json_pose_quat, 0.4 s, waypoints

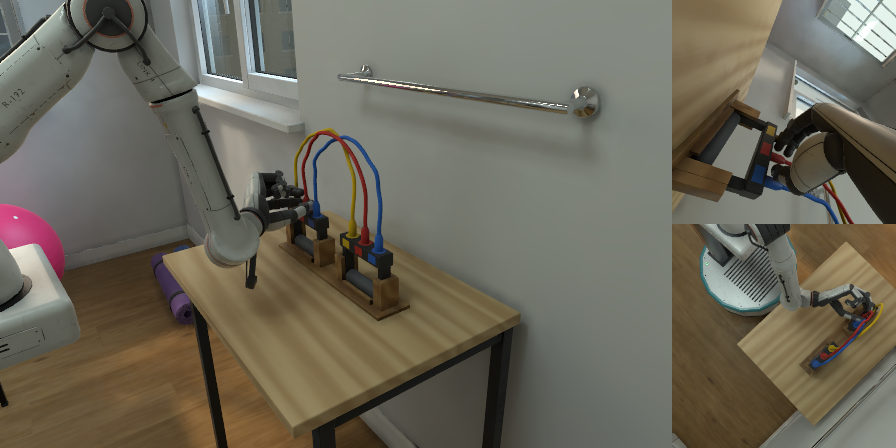R 711 41 145, 100 3 -9, -1 99 14, 24, tips 21 45 176, 35 89 178, 9 90 178, -14 58 89, -30 55 81. Base. Camera 114 -888 550, 55 74 -39, 79 -61 -4
{"arm": {"position": [0.711, 0.041, 0.145], "rotation": [0.674, 0.042, 0.736, 0.057], "gripper": 0.024, "thumb": [0.021, 0.045, 0.176], "index": [0.035, 0.089, 0.178], "middle": [0.009, 0.090, 0.178], "ring": [-0.014, 0.058, 0.089], "little": [-0.030, 0.055, 0.081]}, "base": [0.000, 0.000, 0.000]}

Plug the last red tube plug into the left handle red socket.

{"arm": {"position": [0.642, 0.038, 0.165], "rotation": [0.674, 0.042, 0.735, 0.056], "gripper": 0.036, "thumb": [0.022, 0.037, 0.177], "index": [0.034, 0.094, 0.178], "middle": [0.009, 0.094, 0.178], "ring": [-0.014, 0.057, 0.094], "little": [-0.030, 0.056, 0.085]}}
